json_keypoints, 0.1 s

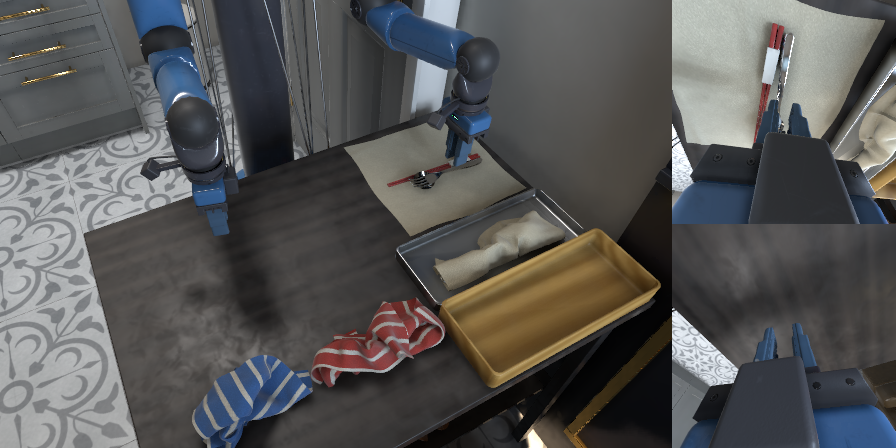R 467 -218 88, 0 0 -100, 99 -16 0, 24. L 445 286 63, 1 0 -100, 99 12 1, 17. Base. Camera 1114 -240 790, -61 23 -76, 36 93 -1
{"right": {"points": [466.6, -218.0, 207.6, 445.1, -214.5, 87.5, 488.4, -221.4, 87.6]}, "left": {"points": [444.0, 285.9, 183.1, 463.3, 287.8, 63.2, 426.2, 283.3, 63.0]}, "base": [0.0, 0.0, 0.000]}

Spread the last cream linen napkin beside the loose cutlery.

{"right": {"points": [467.5, -217.4, 207.3, 445.9, -214.0, 87.3, 489.3, -220.8, 87.4]}, "left": {"points": [464.9, 304.4, 189.0, 485.5, 306.4, 69.1, 445.4, 301.9, 68.9]}, "base": [-0.1, 0.1, 0.000]}
